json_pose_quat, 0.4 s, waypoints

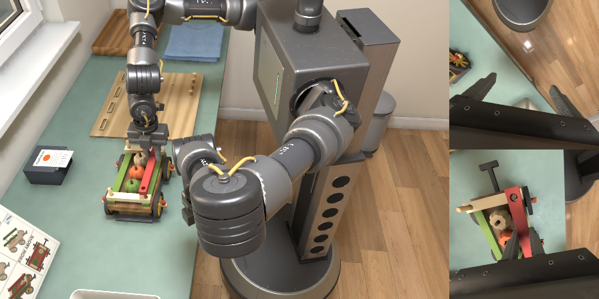R 482 -3 923, 0 0 -100, -97 26 0, 21. L 364 299 940, 0 0 -100, -41 91 0, 110. Base. Camera 394 807 1761, -12 -68 -72, -99 17 0
{"right": {"position": [0.482, -0.003, 0.923], "rotation": [0.001, 0.608, -0.794, 0.001], "gripper": 0.021}, "left": {"position": [0.364, 0.299, 0.940], "rotation": [0.001, -0.207, 0.978, -0.002], "gripper": 0.110}, "base": [0.000, 0.000, 0.000]}

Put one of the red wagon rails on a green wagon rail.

{"right": {"position": [0.482, -0.004, 0.919], "gripper": 0.000}, "left": {"position": [0.364, 0.298, 0.940]}}
